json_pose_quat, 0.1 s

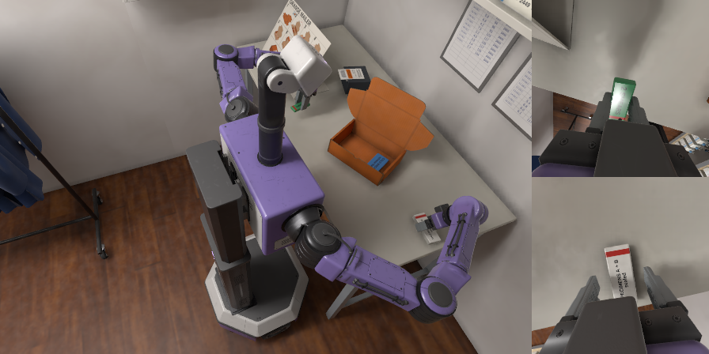R 562 -257 45, 4 28 -96, 99 -15 0, 78. L 405 432 82, -14 -2 -99, 14 -99 0, 32. Base. Camera -190 -490 1086, 24 52 -82, 91 -41 1
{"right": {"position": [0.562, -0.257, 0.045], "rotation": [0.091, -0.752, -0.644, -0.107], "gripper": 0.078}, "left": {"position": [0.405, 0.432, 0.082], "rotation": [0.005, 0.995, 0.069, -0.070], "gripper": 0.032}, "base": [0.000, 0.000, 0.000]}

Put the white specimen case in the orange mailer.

{"right": {"position": [0.560, -0.258, 0.023]}, "left": {"position": [0.405, 0.432, 0.083], "rotation": [0.006, 0.995, 0.069, -0.070], "gripper": 0.024}}
